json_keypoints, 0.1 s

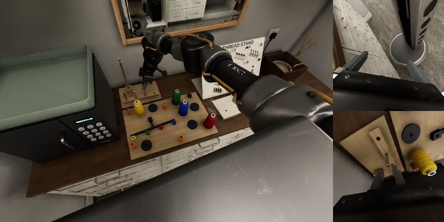R 691 -116 1019, 8 33 -94, -96 26 1, 27. L 122 202 910, -9 -66 -75, -57 65 -51, 110. Base. Head -22 57. Camera 115 -26 1624, 50 -20 -84, -37 -93 0
{"right": {"points": [681.1, -155.2, 1132.4, 713.7, -122.4, 1019.2, 668.3, -109.9, 1019.5]}, "left": {"points": [132.8, 281.0, 999.6, 85.3, 243.7, 877.2, 159.5, 159.7, 943.1]}, "base": [0.0, 0.0, 0.000], "head": [-0.383, 0.997]}

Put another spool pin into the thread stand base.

{"right": {"points": [682.0, -151.9, 1103.5, 715.5, -119.1, 990.6, 670.3, -105.8, 990.8]}, "left": {"points": [132.9, 280.9, 999.7, 85.4, 243.5, 877.3, 159.6, 159.5, 943.2]}, "base": [0.2, 0.0, 0.000], "head": [-0.381, 0.997]}
